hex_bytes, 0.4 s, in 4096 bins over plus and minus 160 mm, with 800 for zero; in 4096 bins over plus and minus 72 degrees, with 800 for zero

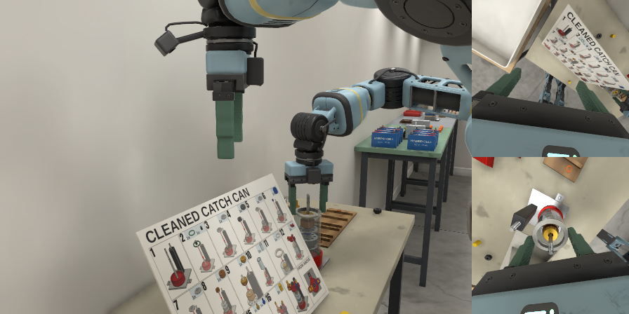R 177 360 1018, 0 100 1, 99 0 16, 67. L -8 104 581, 0 100 0, 10 0 99, 110. Base. Camera 515, 0 21 98, 100 2 0

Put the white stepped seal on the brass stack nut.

802800807800800800478800800800800800800000800800800
